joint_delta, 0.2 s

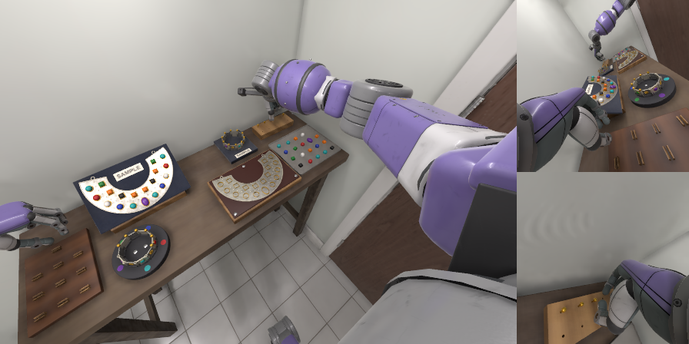R joints 90 43 -70 56 37 -68 63, 640 -439 46, -10 -10 -99, 71 -70 0, 4, tips 18 33 106, 18 61 108, 6 43 74, -10 40 66. L joints 83 58 -68 78 121 -56 -72, 538 245 74, 7 -19 -98, -31 93 -20, 16, tips 15 -31 124, 24 -61 125, 6 -62 125, -10 -40 66. Torso joints 432. Base. Head -34 52. Camera 149 -42 507, 51 -34 -79, -56 -83 0

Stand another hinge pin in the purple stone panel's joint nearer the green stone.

R494480500465495520497501t500500501i500500500m500500500r500500500 L500500500500500500500501t500500500i500499500m500500500r500500500
